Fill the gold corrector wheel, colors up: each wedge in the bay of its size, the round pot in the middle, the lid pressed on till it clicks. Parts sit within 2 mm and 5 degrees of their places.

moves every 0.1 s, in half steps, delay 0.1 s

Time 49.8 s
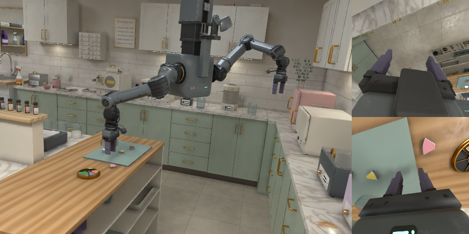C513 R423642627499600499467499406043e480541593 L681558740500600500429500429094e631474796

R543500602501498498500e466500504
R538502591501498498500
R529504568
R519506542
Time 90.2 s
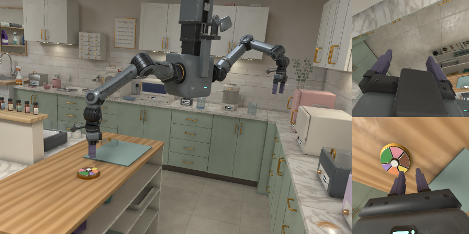C513 R403635597500600499460500592032e462518598 L681558740500600500429500429094e631474796

R501498625
R501500625
R501500625
R501502625
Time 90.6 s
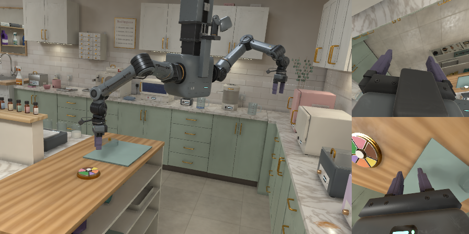C513 R403635622500600500460500592038e458520599 L681558740500600500429500429094e631475796

R501502625
R502500624
R501500625
R502500624
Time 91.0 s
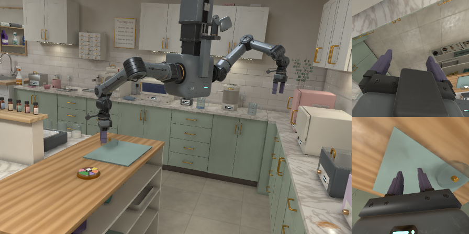C513 R404635649500600500460500591038e446525604 L681558740500600500429500429094e631475796

R503500622
R500500618
R500502602
R500504580
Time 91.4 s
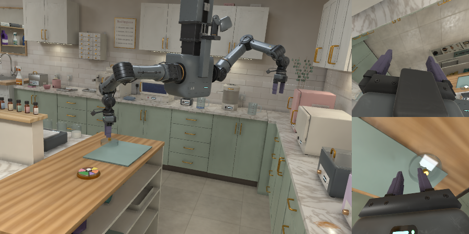C513 R404635675500600500460500591038e432532615 L681558740500600500429500429094e631475796

R503506549
R501510523
R499510506
hold
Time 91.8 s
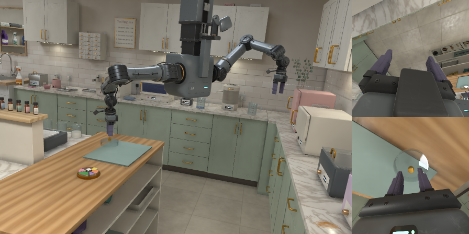C513 R404637682500600500460500591038e427535620 L681558740500600500429500429094e631475796

hold
hold
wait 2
R500504500
R500510500
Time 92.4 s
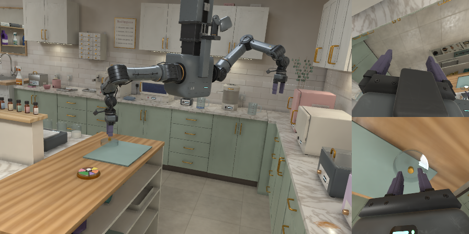C513 R404637682500600500460500591038e427535620 L681558740500600500429500429094e631475795

R500518500
R502524501
R502524501
R499524502
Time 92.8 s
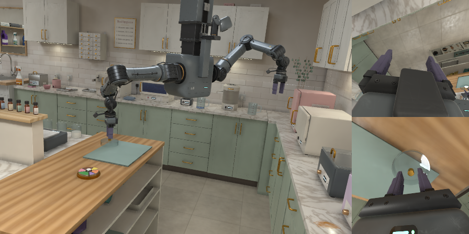C513 R405642682500600500460500591038e426536622 L681558740500600500429500429094e631475795

R498520499
R500512500
hold
hold
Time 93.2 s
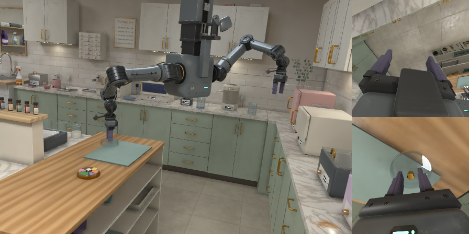C513 R404645682500600500460500592038e425537623 L681558740500600500429500429094e631475796

R500500500500500500462
hold
hold
hold
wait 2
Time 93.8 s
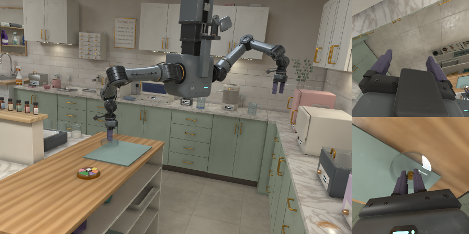C513 R404645682500600500460500592017e425537623 L681558740500600500429500429094e631475795

hold
hold
R500488500
R499474497
R500462484
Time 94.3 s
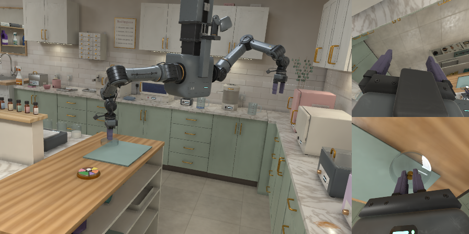C513 R404641681500600500460500592017e426536622 L681558740500600500429500429094e631475795

R499458463
R499470434
R498488406
R499498384
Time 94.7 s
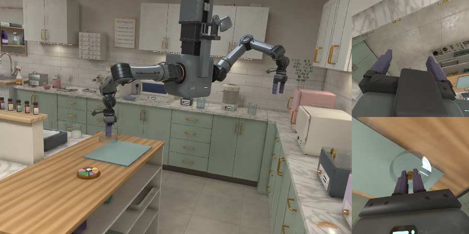C513 R404636668500600500460500592017e435530612 L681558740500600500429500429094e631475795

R498498372
R498498368
R500500368
R500500368
